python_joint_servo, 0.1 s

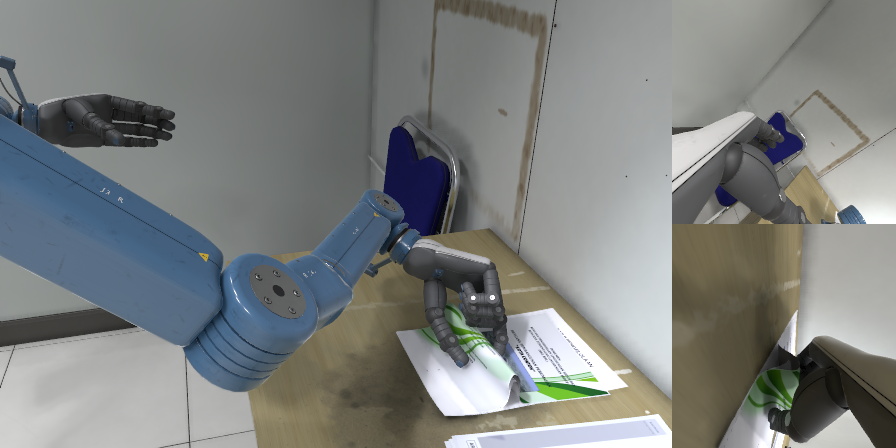R joints 36 41 -44 74 -8 -101 37, 698 -650 766, -52 -63 -57, 77 -63 0, 24, tips 21 33 176, 22 96 177, 9 61 97, -14 57 87, -30 57 78. L joints -2 23 -15 133 29 -43 83, 622 50 1024, 31 -93 -19, -94 -32 6, 136, tips 21 15 175, 30 -148 177, 6 -149 178, -18 -150 173, -40 -147 146. Torso joints 392. Camera -53 -932 1380, 71 54 -45, 60 -80 0
right.servo_j([0.620, 0.710, -0.772, 1.293, -0.140, -1.758, 0.642])
right.gripper.move(0.024)
right.move_thumb(0.021, 0.033, 0.176)
right.move_index(0.022, 0.096, 0.177)
right.move_middle(0.009, 0.061, 0.097)
right.move_ring(-0.014, 0.057, 0.087)
right.move_little(-0.030, 0.057, 0.078)
left.servo_j([-0.033, 0.403, -0.262, 2.328, 0.514, -0.751, 1.447])
left.gripper.move(0.136)
left.move_thumb(0.021, 0.015, 0.175)
left.move_index(0.030, -0.148, 0.177)
left.move_middle(0.006, -0.149, 0.178)
left.move_ring(-0.018, -0.150, 0.173)
left.move_little(-0.040, -0.147, 0.146)
torso.move(0.392)

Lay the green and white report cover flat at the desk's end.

right.servo_j([0.617, 0.713, -0.768, 1.298, -0.136, -1.757, 0.643])
right.gripper.move(0.019)
right.move_thumb(0.021, 0.036, 0.176)
right.move_index(0.022, 0.091, 0.177)
right.move_middle(0.009, 0.061, 0.093)
right.move_ring(-0.015, 0.058, 0.083)
right.move_little(-0.030, 0.058, 0.075)
